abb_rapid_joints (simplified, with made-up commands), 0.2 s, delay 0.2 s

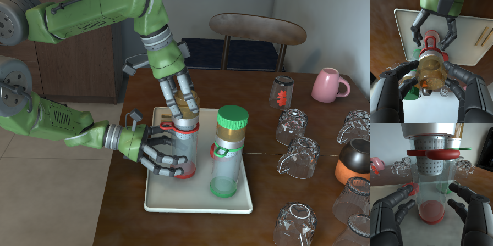R joints -63 3 26 21 63 86 14, 472 51 61, 97 -20 -17, -20 -98 0, 71, tips 18 -44 147, 18 43 146, -18 43 146, -18 -44 146. L joints -26 -26 53 87 29 -114 -30, 474 51 201, 38 -1 -92, 3 100 0, 46, tips 19 31 146, 18 -31 146, -18 -31 146, -18 31 146. Torso joints 791. Base. Camera 375 -696 656, 11 82 -56, 99 -10 4
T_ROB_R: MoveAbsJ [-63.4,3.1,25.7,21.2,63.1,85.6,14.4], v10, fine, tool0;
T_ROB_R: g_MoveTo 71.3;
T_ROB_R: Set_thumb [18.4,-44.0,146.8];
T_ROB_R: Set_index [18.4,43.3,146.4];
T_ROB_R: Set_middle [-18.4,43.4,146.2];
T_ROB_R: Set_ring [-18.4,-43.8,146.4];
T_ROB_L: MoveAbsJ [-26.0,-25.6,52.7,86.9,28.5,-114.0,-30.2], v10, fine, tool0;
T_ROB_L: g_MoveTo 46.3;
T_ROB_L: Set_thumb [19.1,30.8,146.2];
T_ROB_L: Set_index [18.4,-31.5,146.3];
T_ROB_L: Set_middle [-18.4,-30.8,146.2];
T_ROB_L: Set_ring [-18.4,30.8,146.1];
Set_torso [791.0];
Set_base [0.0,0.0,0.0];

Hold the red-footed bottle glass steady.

T_ROB_R: g_MoveTo 71.9;
T_ROB_R: Set_thumb [18.4,-44.2,146.9];
T_ROB_R: Set_index [18.4,43.7,146.4];
T_ROB_R: Set_middle [-18.4,43.8,146.2];
T_ROB_R: Set_ring [-18.4,-44.5,146.4];
T_ROB_L: MoveAbsJ [-26.0,-25.6,52.0,86.9,27.9,-112.8,-30.7], v20, fine, tool0;
T_ROB_L: g_MoveTo 31.8;
T_ROB_L: Set_thumb [18.6,7.5,138.9];
T_ROB_L: Set_index [19.4,1.6,134.3];
T_ROB_L: Set_middle [-17.4,1.2,135.2];
T_ROB_L: Set_ring [-17.4,-1.2,134.1];
